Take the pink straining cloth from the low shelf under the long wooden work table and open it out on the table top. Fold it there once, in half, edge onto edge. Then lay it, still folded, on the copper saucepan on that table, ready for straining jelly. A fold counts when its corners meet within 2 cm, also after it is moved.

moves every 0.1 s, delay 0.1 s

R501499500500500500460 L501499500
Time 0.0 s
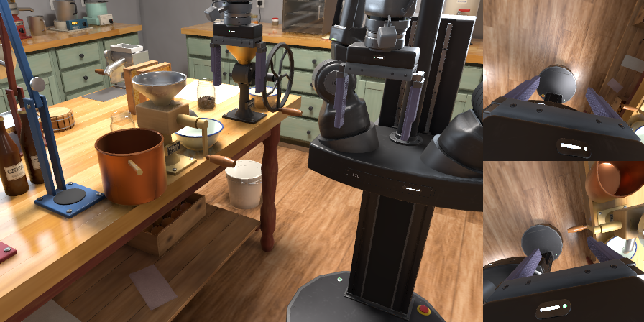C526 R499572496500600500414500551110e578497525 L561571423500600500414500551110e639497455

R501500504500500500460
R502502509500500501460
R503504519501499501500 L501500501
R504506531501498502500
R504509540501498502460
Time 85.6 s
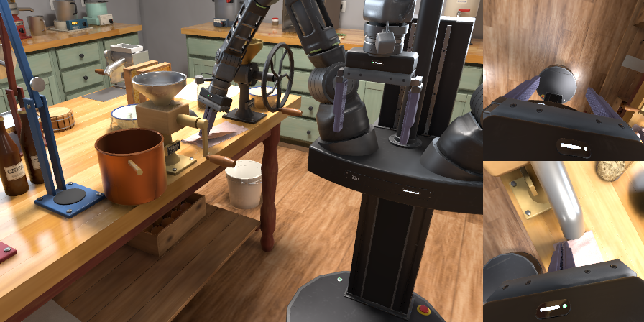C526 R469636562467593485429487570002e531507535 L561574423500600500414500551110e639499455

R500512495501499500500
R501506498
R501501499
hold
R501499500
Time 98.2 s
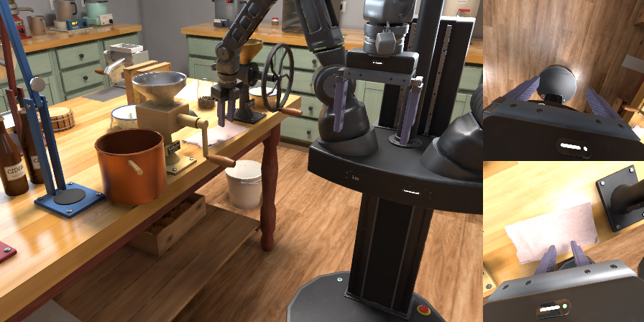C526 R487629584493598520566489575035e541503536 L561574423500600500414500551110e639499455

hold
R501499500
R502500501500500500464
R505502505500501499500
R509505511499503497500
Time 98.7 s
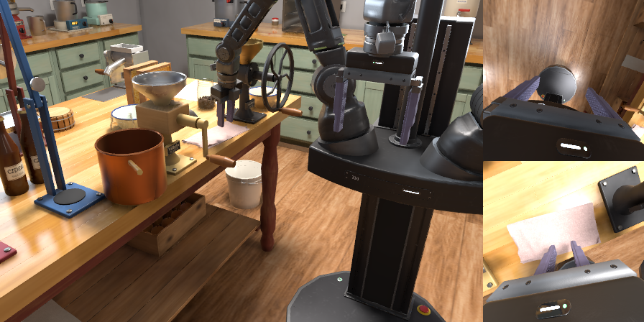C526 R488629584494598520566489575035e540503536 L561574423500600500414500551110e639499455

R514509520498505494500
R519512527497507492500
R518512524497506494500
R516510517497504496500
R515508512496504497500
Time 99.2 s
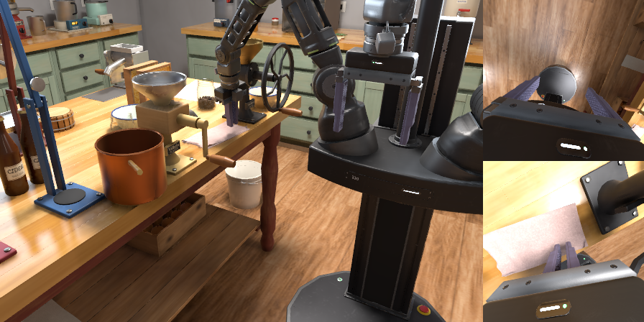C526 R496636596506599514572486568000e528509538 L561574424500600500414500551110e639499455

R515508510496504498500
R513507509497503499500
R512506507497502500500
R511503504
R510501503500500500500
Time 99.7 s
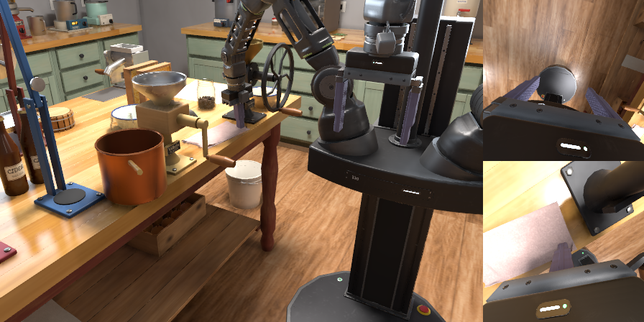C526 R502639600509599508575488565000e524512541 L561574423500600500414500551110e639499455

R509501503
R508501502
R507502502
R506502502
R504502501
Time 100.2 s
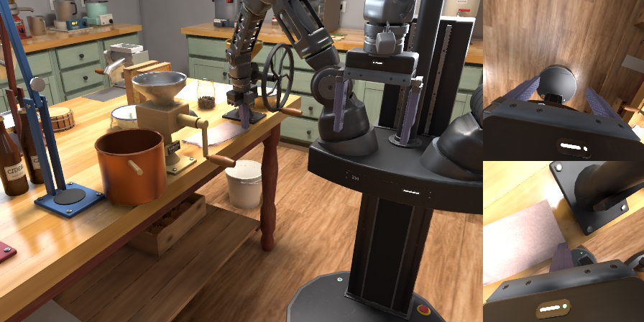C526 R507641602509599508575488566000e524513542 L561574423500600500414500551110e639499455

hold
R501499499
hold
hold
R501500500
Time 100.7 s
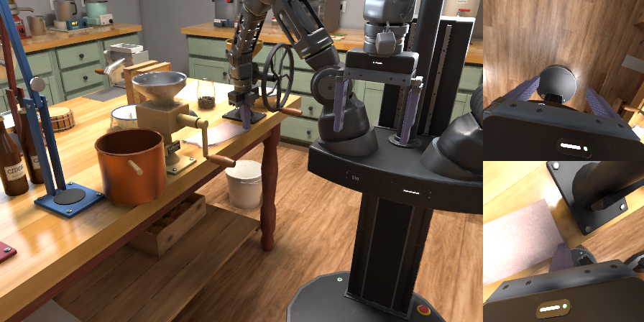C526 R507641602509599508575488566000e524513542 L561574423500600500414500551110e639499455

R501501500
R501502500
R501502500
R501503500
hold
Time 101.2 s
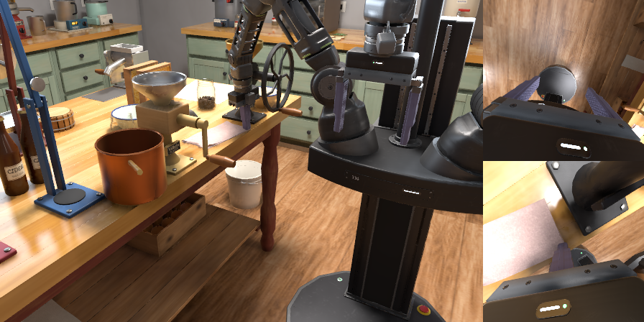C526 R507641602509599508575488566000e524513542 L561574423500600500414500551110e639499455

hold
hold
hold
hold
R501504500
hold
R501503500
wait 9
R501504500
hold
R501503500
hold
hold
hold
hold
hold
R501497500
R499491498
R495485494501499501500
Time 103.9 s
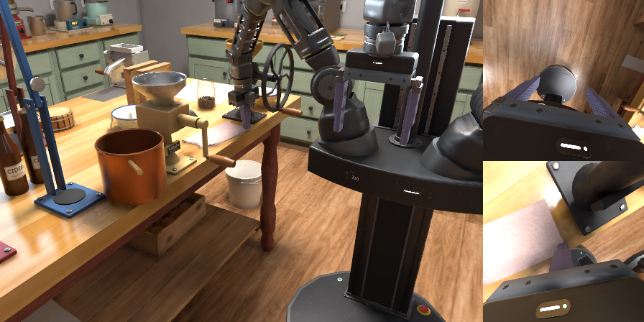C526 R506639601509599508574488566000e525512542 L561574424500600500414500551110e639499455

R489481488503498502500
R482482481505496504500
R476487477506495505500
R480491481505496504500
R487494488503497503500
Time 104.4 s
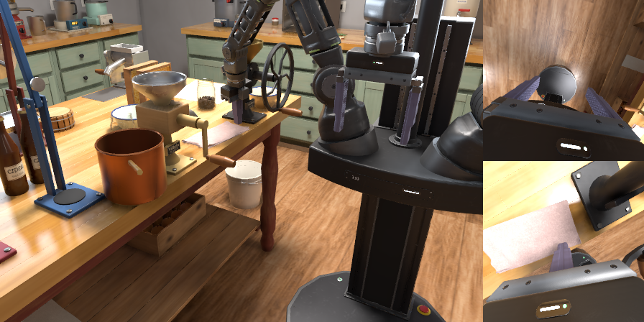C526 R497632593502599516571487569000e536505537 L561574423500600500414500551110e639499455

R494497494
hold
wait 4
R502500500
hold
hold
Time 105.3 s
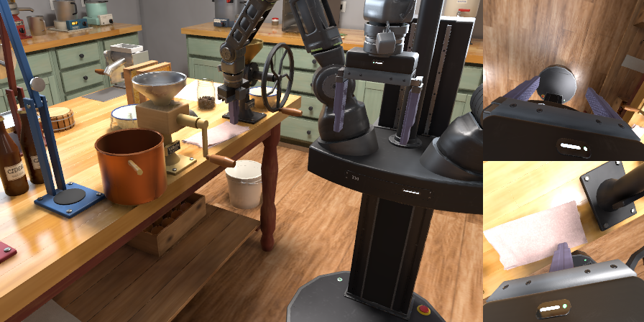C526 R495632591500598517570487570000e537504537 L561574423500600500414500551110e639499455

hold
R497499496501500501500
R491500491501499503500
R483501482502498506500
R476502475504497509500
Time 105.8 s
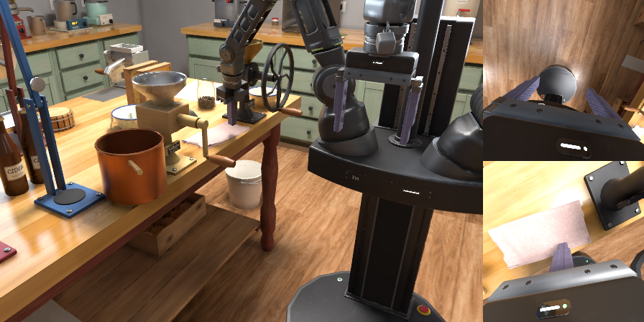C526 R491632587496598519570489571000e539504536 L561574423500600500414500551110e639499455

R471503469505496511500
R468503467505496512500
R471504469504496511500
R477504474502497509500
R482504477501498506500
